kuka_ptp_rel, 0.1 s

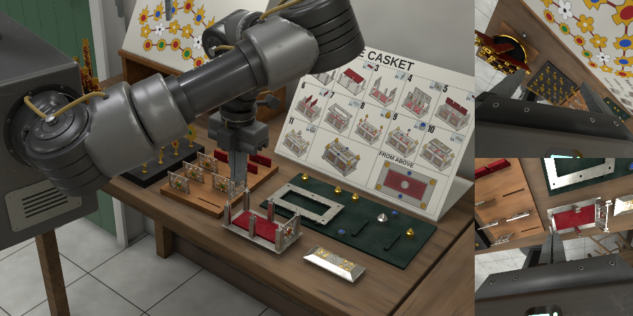R joints 115 25 -113 126 -68 11 -5, 429 -175 116, 0 0 -100, 23 -97 0, 1. L joints 143 26 -143 95 -62 44 -173, 536 318 287, 0 0 -100, 64 -77 0, 110. Torso joints 620. Base. Camera -223 -975 788, 54 66 -52, 78 -63 1

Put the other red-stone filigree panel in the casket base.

R: PTP_REL {A1 -0.29, A2 -0.01, A3 -0.12, A4 -0.09, A5 0.05, A6 -0.31, A7 -0.11}
R: GRIP(0.3)
